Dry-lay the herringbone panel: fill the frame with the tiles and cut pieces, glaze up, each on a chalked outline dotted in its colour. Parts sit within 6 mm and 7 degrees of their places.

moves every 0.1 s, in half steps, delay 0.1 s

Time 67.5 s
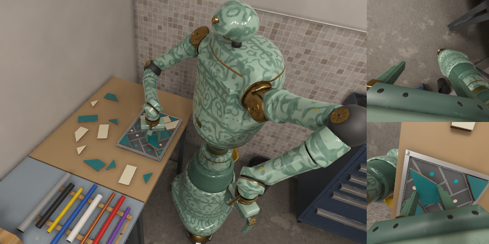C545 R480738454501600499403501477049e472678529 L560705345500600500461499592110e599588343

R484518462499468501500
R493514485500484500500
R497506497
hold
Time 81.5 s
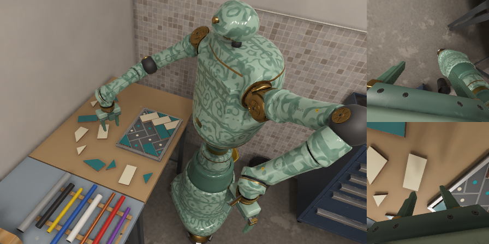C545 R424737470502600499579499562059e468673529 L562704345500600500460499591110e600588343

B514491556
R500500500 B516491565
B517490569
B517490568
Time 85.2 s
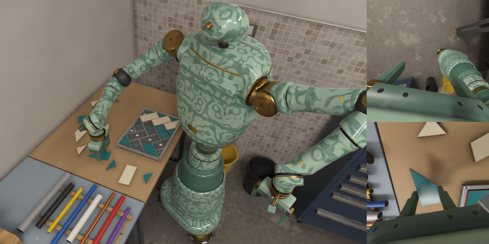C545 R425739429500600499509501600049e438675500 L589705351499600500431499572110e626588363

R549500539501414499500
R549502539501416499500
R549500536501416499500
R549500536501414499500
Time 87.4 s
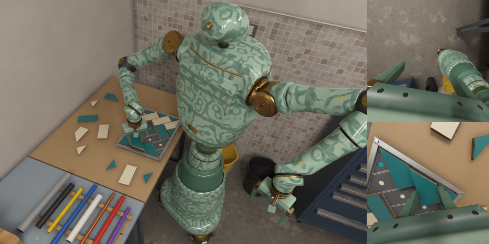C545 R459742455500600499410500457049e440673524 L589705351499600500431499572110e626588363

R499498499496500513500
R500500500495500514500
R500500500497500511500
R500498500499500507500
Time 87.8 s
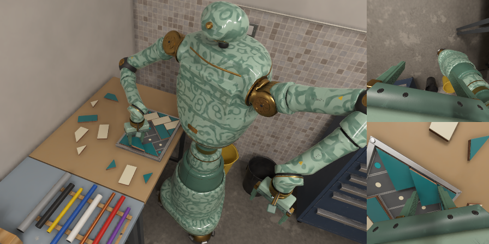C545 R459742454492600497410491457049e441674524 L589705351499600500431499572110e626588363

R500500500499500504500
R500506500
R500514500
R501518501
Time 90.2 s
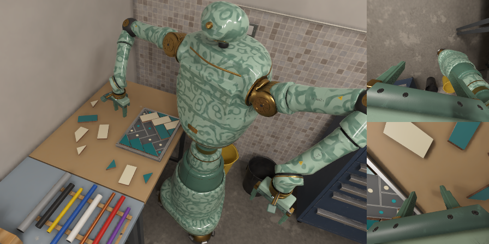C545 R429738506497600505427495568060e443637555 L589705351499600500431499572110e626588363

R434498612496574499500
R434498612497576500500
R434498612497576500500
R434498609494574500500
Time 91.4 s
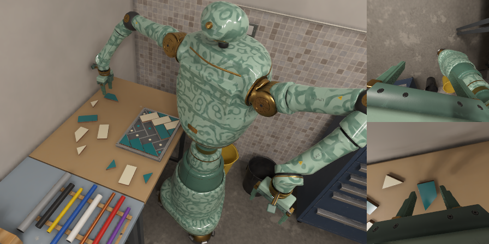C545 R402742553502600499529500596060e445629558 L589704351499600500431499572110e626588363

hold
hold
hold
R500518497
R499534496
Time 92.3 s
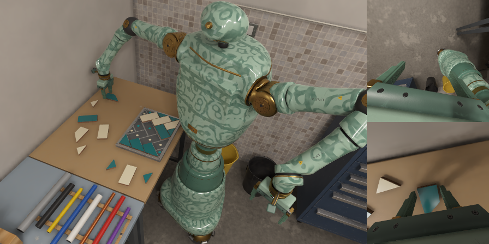C545 R401749552501600500529500596060e444636557 L589704351499600500431499572110e626588363

hold
R500502500
hold
R500498500
R500486500
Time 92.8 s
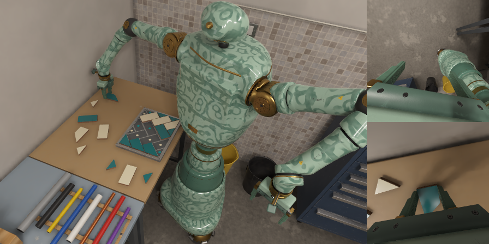C545 R401750552501600500529500596049e444637556 L589705351499600500431499572110e626588363

R503470497500498500500
R514456483501486501500
R528454463500468500500
R543464441500448500500
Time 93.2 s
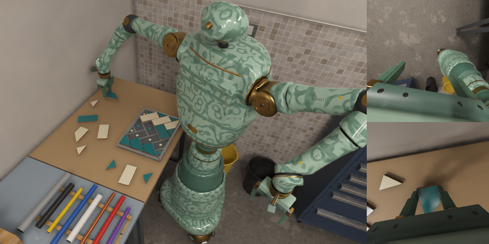C545 R402745551501600500525500597049e445631557 L589704351500600500431499572110e626588363

R555478425500434500500
R566490414500422500500
R571498410501416499500
R573500407501414499500
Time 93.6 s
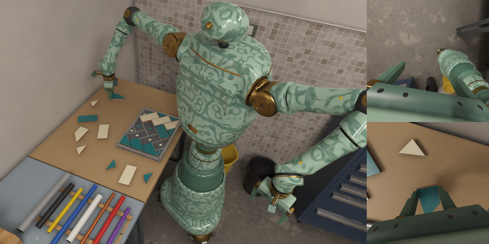C545 R413740536500600500481500598049e446623558 L589705351500600500431499572110e626588363

R576502407500414497500
R576502410499414499500
R578502411500414500500
R579500412500414500500
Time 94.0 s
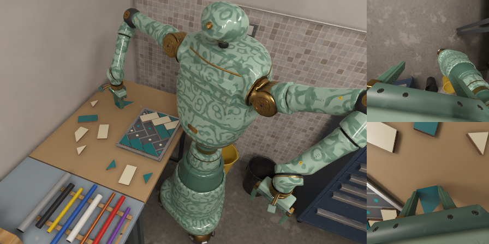C545 R428740517500600500426500568049e445626557 L589705351500600500431499572110e626588363

R580500414500414497500
R581502417500414497500
R579502418501416499500
R575500425500422500500e494576469
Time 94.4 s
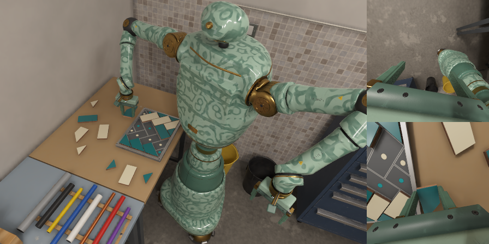C545 R444740499501600500401501512049e444638555 L589705351499600500431499572110e626588363

R565502438499434499500
R550512454500452497500
R533520471501468499500
R515516487500484500500
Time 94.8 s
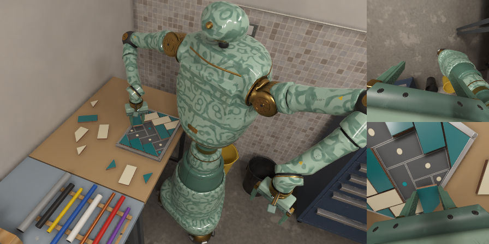C545 R458740485501600500407501464049e443653549 L589705351499600500431499572110e626588363

R507506496
hold
hold
hold
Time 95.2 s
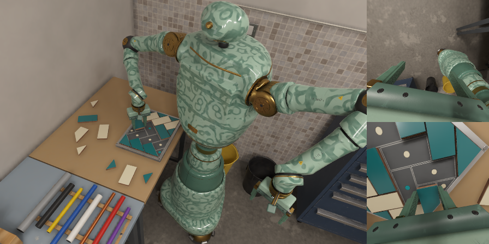C545 R460743483501600499410501457049e443656547 L589705351499600500431499572110e626588363

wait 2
R499500501
R499504501
R501512501
R501518501
R500516500
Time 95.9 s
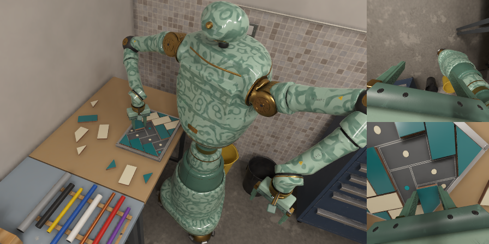C545 R460744484501600500410501457049e443657547 L589705351499600500431499572110e626588363

R500508500500498500510
R500502500500498500506
R500502500500500500500
hold
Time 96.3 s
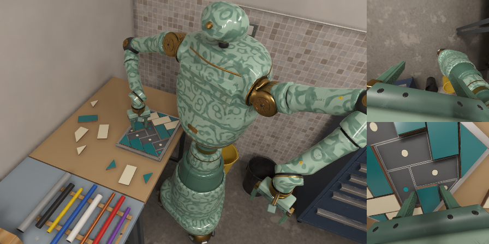C545 R460746484501600499410501457055e444658547 L589705351499600500431499572110e626588363

R500496500
R500482500
R497470500500502500504
R480464498500506500500
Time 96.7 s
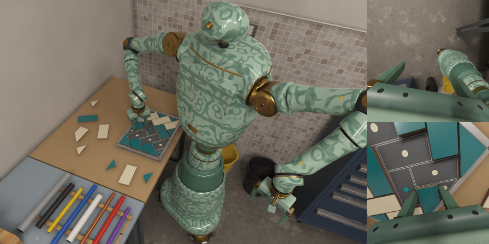C545 R460745483501600499410501457055e443658547 L589705351499600500431499572110e626588363

R459466496500512500500
R432478493500520500500
R414490492500528500500
R399496489500532500500
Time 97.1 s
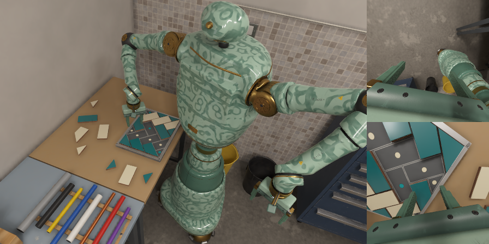C545 R452739483501600500406501465059e442652548 L589705351499600500431499572110e626588363

R392498488500534500500
R388498486500536500500
R387498488500536500500
R389498488499534501500
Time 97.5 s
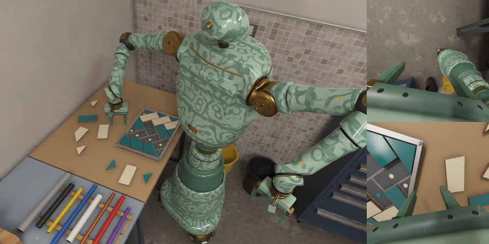C545 R430738481502600500401502488059e440652545 L589705351499600500431499572110e626588363

R391498489499534501500
R391498489500534500500
R391498489500534500500
R401502488501532501500
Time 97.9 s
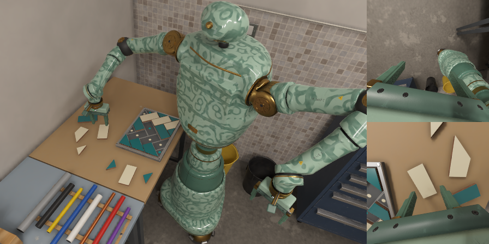C545 R406738478502600499401502513059e437656538 L589704351499600500431499572110e626588363

R414508489500528503500
R436516494500520503500
R459522499501512501500
R480516500
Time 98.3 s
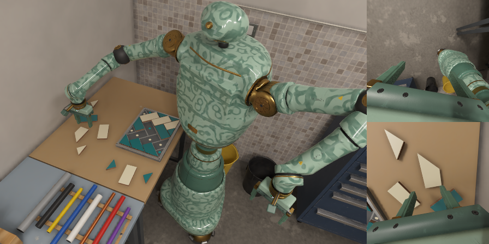C545 R388740476502600499406503533059e434661527 L589705351499600500431499572110e626588363

R494508500
R500500500500500503500
hold
hold
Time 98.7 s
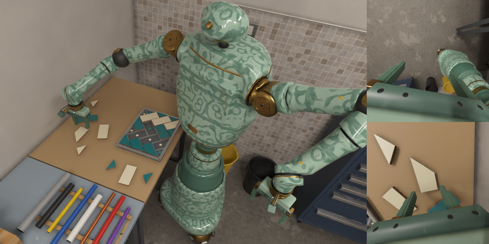C545 R386742476502600499406502535059e434663524 L589705351499600500431499572110e626588363

hold
hold
R497518500
R496534499501500501500
R499536499
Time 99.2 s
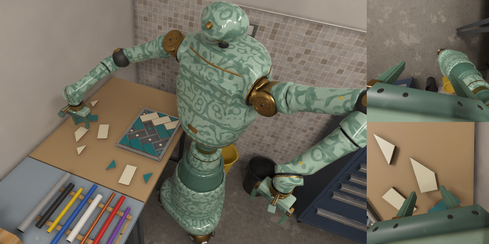C545 R386744476501600499406502535059e434663524 L589705351499600500431499572110e626588363

R500524500
R500516500499498501500
R500508500499498501480
R500504500
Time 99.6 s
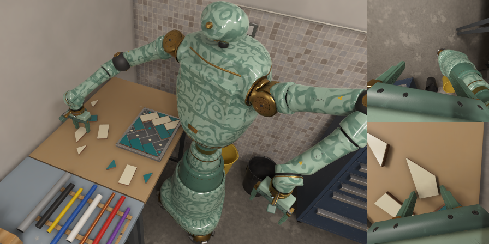C545 R385749476501600500406501534059e435666521 L589705351499600500431499572110e626588363

hold
hold
R500498500
R500484500
R503468500500498500500
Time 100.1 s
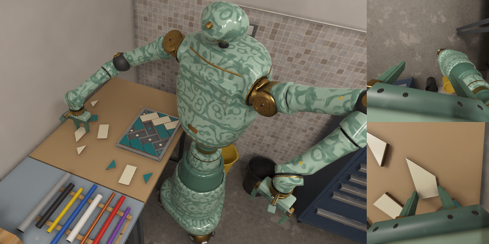C545 R385750476501600499406501534049e435666521 L589705351499600500431499572110e626588363

R521456495500486500500
R544456492500472500500
R569466486500454500500
R589478483501440499500
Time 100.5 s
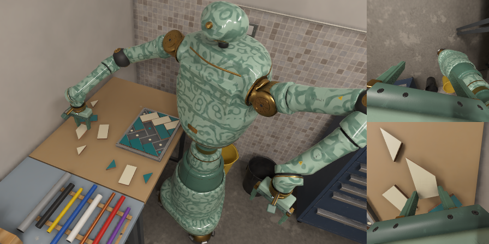C545 R389742475500600500403500525049e435662527 L589705351499600500431499572110e626588363

R606490477501428499500
R613498475501424499500
R617500477501420499500
R617502477501420499500
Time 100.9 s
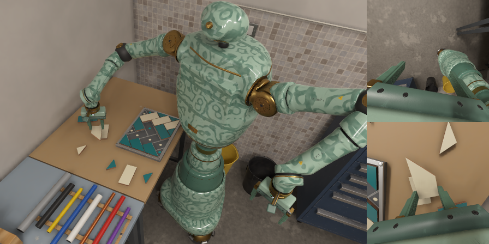C545 R409739470499600500403500477049e436660534 L589705351499600500431499572110e626588363

R617502477501420499500
R616502475500422497500
R616502475500422497500
R617502474501422499500
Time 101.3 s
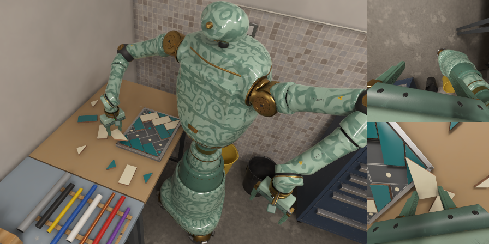C545 R433739465500600500430500428049e438662535 L589705351499600500431499572110e626588363

R616500475500422500500
R616500475500422500500
R614502477501422499500
R614502477501424499500
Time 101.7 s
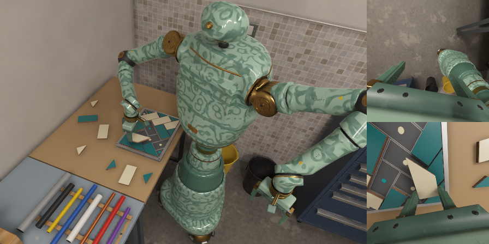C545 R458739460499600500480500402049e440669529 L589705351499600500431499572110e626588363

R604500478500430497500
R590500481500440497500
R565510488501454499500
R544520492500470500500
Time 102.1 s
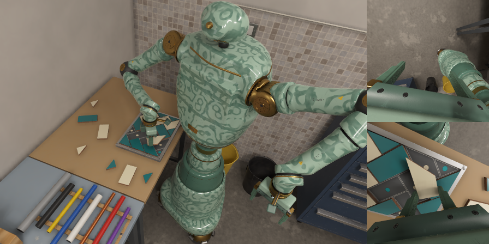C545 R479740455500600500530499405049e443679519 L589705351499600500431499572110e626588363

R521516495500486500500
hold
hold
hold
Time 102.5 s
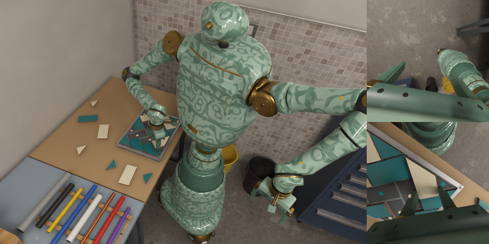C545 R485742454500600500543500410049e446682515 L589705351499600500431499572110e626588363

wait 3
R503502503499500499500
R506504506
R503512506500500497500
R501518504
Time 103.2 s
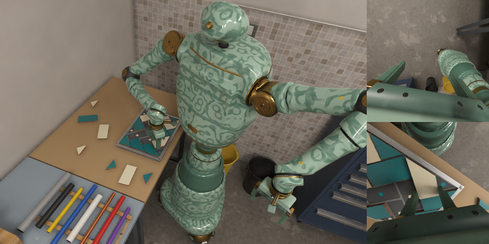C545 R485743454501600499543499410049e446682516 L589705351499600500431499572110e626588363

R500516500
R501508499500500500510
R500502500500500500506
R500498500
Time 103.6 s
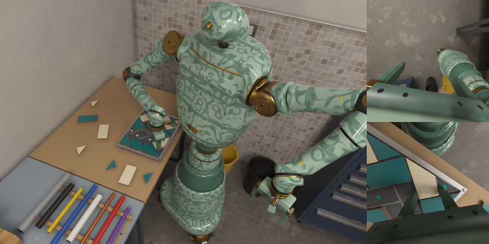C545 R485746455502600499543499410060e446683517 L589705351499600500431499572110e626588363

R500484500
R500470497499500501488
R497462486499494501500
R497464469500486500500
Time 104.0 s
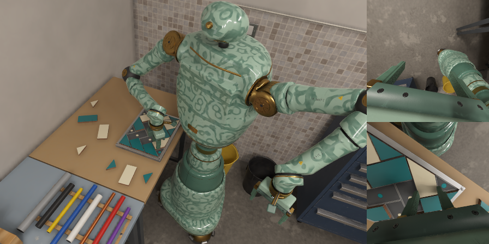C545 R485743454501600499543499410044e446682516 L589705351499600500431499572110e626588363

R493478449501478499500
R490492435500472500500
R487498424500468500500
R487498421500464500500
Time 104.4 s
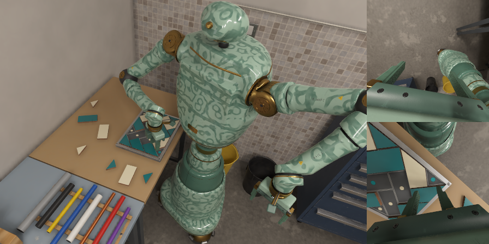C545 R484738445502600499556499417043e444682507 L589705351499600500431499572110e626588363

R487498418500464500500
R487500418500464500500
R486500417500464500500
R487500418497464500500
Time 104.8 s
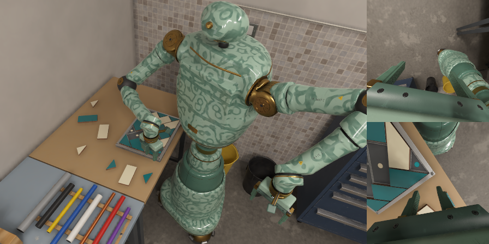C545 R481738428501600500575499434043e445681492 L589705351500600500431499572110e626588363

R489502425497466500500
R489506437497472500500
R492516453500480500500
R492522470499486501500
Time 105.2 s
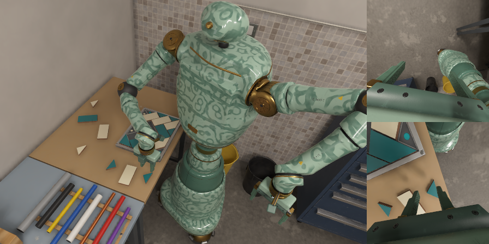C545 R478739413502600500589498454043e448680479 L589705351500600500431499572110e626588363

R497516486
hold
hold
hold
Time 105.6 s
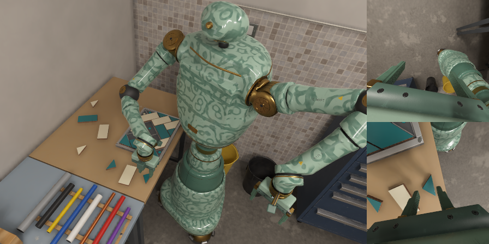C545 R477742408501600500592499460043e450681476 L589705351499600500431499572110e626588363

hold
hold
hold
R500514500
R501526501500498500500
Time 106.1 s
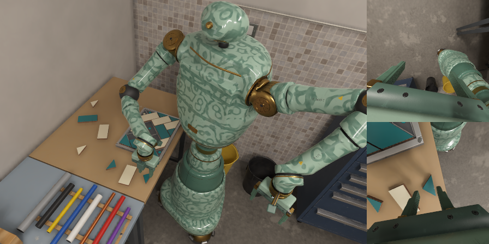C545 R477742408501600499591499460043e450681476 L589705351499600500431499572110e626588363

R501530501
R501524501
R501516501
R503508500
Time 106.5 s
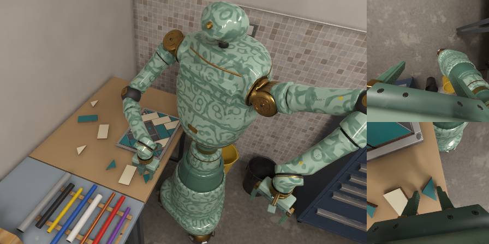C545 R478748409501600499592499460043e452683477 L589705351499600500431499572110e626588363

R500504500
hold
hold
R500498500500500500480
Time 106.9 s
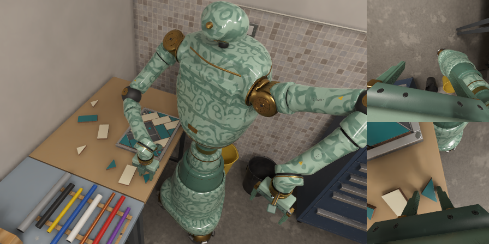C545 R478749408501600499592499460043e452684477 L589705351499600500431499572110e626588363

hold
hold
hold
R501496501
R501484501
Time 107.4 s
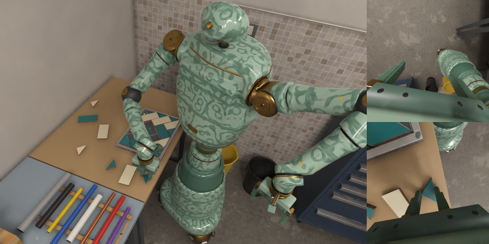C545 R478749408501600499592499460033e452684477 L589705351499600500431499572110e626588363

R501470504
R505458518
R512456539501498499500
R520466566501496499500
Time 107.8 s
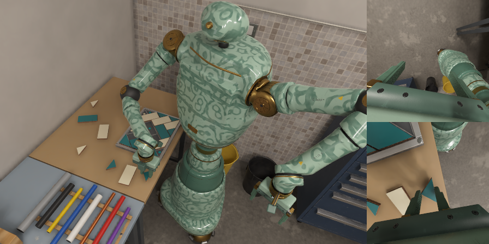C545 R478744410501600499592499460033e450682478 L589705351499600500431499572110e626588363

R524478584500496500500
R529490597500494500500e483508570
R532498603503494500500e489508572
R530502598503494500500e493506568
